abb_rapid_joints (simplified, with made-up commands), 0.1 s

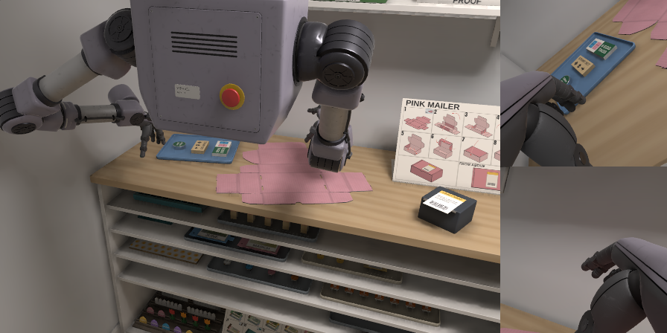R joints 30 -6 62 74 -29 -55, 717 -41 1021, 52 62 -59, 73 5 68, 96, tips 15 -12 123, 26 105 124, 5 106 125, -16 106 122, -40 102 103. L joints -32 57 124 24 -48 39, 377 421 1000, 0 0 -100, -100 0 0, 96, tips 15 12 123, 26 -105 124, 5 -106 125, -16 -106 122, -40 -102 103. Torso joints 680. Base. Camera -786 -328 1593, 85 29 -44, 33 -94 1
T_ROB_R: MoveAbsJ [29.5,-6.4,62.2,73.9,-28.9,-54.5], v10, fine, tool0;
T_ROB_R: g_MoveTo 96.0;
T_ROB_R: Set_thumb [15.0,-12.1,123.1];
T_ROB_R: Set_index [25.9,105.5,124.4];
T_ROB_R: Set_middle [5.0,106.3,125.3];
T_ROB_R: Set_ring [-16.1,106.2,121.7];
T_ROB_R: Set_little [-39.7,102.0,103.2];
T_ROB_L: MoveAbsJ [-32.0,57.0,124.0,23.8,-48.3,38.9], v10, fine, tool0;
T_ROB_L: g_MoveTo 96.0;
T_ROB_L: Set_thumb [15.0,12.0,123.1];
T_ROB_L: Set_index [25.9,-105.4,124.4];
T_ROB_L: Set_middle [5.0,-106.2,125.3];
T_ROB_L: Set_ring [-16.1,-106.3,121.7];
T_ROB_L: Set_little [-39.7,-102.0,103.2];
Set_torso [680.1];
Set_base [0.0,0.0,0.0];

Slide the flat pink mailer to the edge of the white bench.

T_ROB_R: MoveAbsJ [31.5,-3.8,63.4,58.1,-44.2,-50.6], v800, fine, tool0;
T_ROB_R: Set_thumb [15.0,-12.0,123.1];
T_ROB_R: Set_index [25.9,105.4,124.4];
T_ROB_R: Set_ring [-16.1,106.2,121.8];
Set_base [0.1,-0.1,0.0];
